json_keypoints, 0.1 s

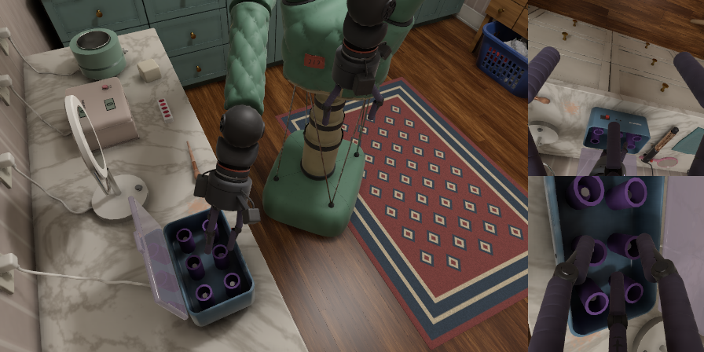R 859 -64 130, 58 -2 -82, 81 -13 58, 45. L 529 98 253, 0 0 -100, 0 100 0, 102. Camera 1132 140 785, -56 -21 -80, -36 93 0
{"right": {"points": [789.9, -61.1, 227.8, 833.2, -59.7, 111.4, 885.4, -68.4, 148.6]}, "left": {"points": [529.6, 98.1, 372.7, 529.2, 159.4, 252.9, 529.3, 37.4, 252.6]}}

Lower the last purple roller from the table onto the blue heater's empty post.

{"right": {"points": [762.6, -55.5, 278.7, 789.6, -51.1, 150.7, 874.1, -65.3, 210.8]}, "left": {"points": [529.0, 98.2, 373.0, 528.8, 159.3, 253.0, 528.9, 37.3, 252.9]}}
